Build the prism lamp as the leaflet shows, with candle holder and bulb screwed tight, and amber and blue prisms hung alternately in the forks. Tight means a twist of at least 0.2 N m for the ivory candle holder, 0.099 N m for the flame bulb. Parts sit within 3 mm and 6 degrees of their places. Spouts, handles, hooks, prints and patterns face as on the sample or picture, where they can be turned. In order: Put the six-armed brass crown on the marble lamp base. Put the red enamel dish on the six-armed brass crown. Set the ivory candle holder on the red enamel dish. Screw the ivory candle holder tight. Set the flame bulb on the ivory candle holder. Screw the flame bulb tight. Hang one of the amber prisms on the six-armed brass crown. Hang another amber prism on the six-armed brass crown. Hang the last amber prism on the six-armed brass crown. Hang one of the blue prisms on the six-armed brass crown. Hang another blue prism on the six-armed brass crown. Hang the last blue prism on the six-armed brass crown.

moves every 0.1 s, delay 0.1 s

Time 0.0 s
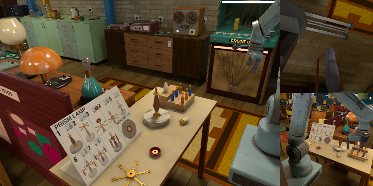C528 R646609519493599509511492599072e644517444

hold
R496500498
R488500496500499501480
R476500493500499502500
R463501491500498503500
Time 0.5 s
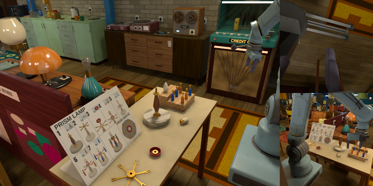C528 R642609518492599509510492599060e643517443

R453500489500498503500
R449500489500498503500
R447500489499497504500
R446500490499497504500
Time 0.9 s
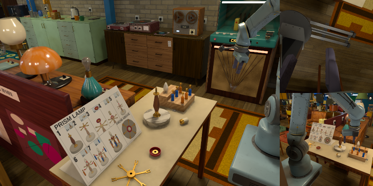C528 R621609513487599509507492599052e639516440

R447500490500497504500
R448500490500497504500
R447500490499497505500
R448500491499498504500
